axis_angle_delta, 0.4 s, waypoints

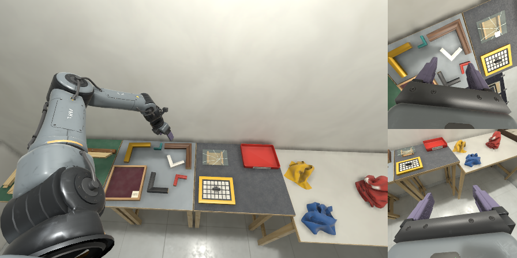R 382 -226 268, 68 52 -52, 67 -73 14, 94. L 331 691 300, 25 5 -97, 46 -88 8, 70. Base. Head 63 49. Camera 196 70 1052, 30 59 -75, 89 -45 0

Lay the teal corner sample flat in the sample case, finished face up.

left position: -3.0 8.8 1.0; rotation: 0.27 -0.06 0.96 28.4
base: 0.0 0.0 0.0
head: -0.1 0.0
